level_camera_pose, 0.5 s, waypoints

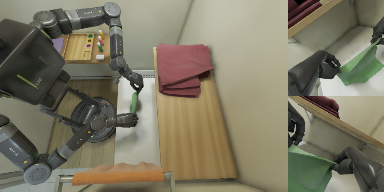R -34 794 196, 50 84 23, 86 -50 -2, 0, tips 17 39 126, 23 51 126, 4 49 126, -13 47 122, -28 49 109. L -25 794 378, 2 98 -17, -98 5 18, 0, tips 15 -45 123, 26 -58 126, 5 -46 121, -10 -43 56, -22 -42 51. Base. Camera 987, 2 92 39, 100 -3 0
R491699299550584523586450498000t500500500i500500500m500500500r500500500l500500500 L494698344502598483402505518000t500500500i500500500m500500500r500500500l500500500 B500500500

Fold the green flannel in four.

R503708299547585523588452498000t502533484i496481492m501490494 L505707345502598483402506518000t503482491i496515494m500503499
